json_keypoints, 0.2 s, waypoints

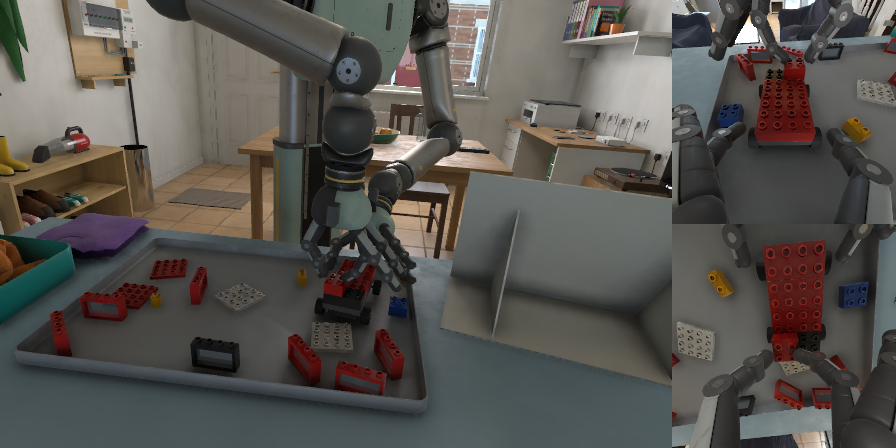R 514 -311 92, -1 -2 -100, 76 65 -2, 22, tips 0 -21 145, 23 102 129, 0 18 146, -23 103 129. L 456 -214 46, 58 -69 -44, -78 -62 -7, 94, tips 0 60 145, 23 -98 134, 0 -52 147, -23 -97 134. Base. Camera 984 -638 410, -76 52 -38, 54 84 6
{"right": {"points": [515.1, -307.9, 211.5, 497.8, -324.2, 92.0, 529.3, -297.0, 91.0], "thumb": [0.0, -21.0, 145.0], "index": [23.0, 102.5, 129.0], "middle": [0.0, 18.3, 145.7], "ring": [-23.0, 102.6, 129.3]}, "left": {"points": [385.9, -131.6, 98.7, 410.9, -249.2, 42.2, 500.3, -178.8, 50.3], "thumb": [0.0, 59.9, 145.0], "index": [23.0, -97.5, 133.7], "middle": [0.0, -51.9, 146.6], "ring": [-23.0, -97.5, 133.7]}, "base": [0.0, 0.0, 0.000]}

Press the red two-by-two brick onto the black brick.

{"right": {"points": [517.1, -303.4, 214.8, 497.5, -321.6, 95.4, 533.6, -290.6, 94.3], "thumb": [0.0, -20.7, 145.1], "index": [23.0, 102.8, 128.7], "middle": [0.0, 24.6, 148.1], "ring": [-23.0, 102.5, 129.4]}, "left": {"points": [386.3, -131.8, 98.6, 412.1, -248.8, 42.1, 500.0, -179.6, 50.1], "thumb": [0.0, 57.0, 145.1], "index": [23.0, -101.5, 130.2], "middle": [0.0, -52.7, 146.5], "ring": [-23.0, -101.4, 130.3]}, "base": [-0.1, 0.1, 0.000]}
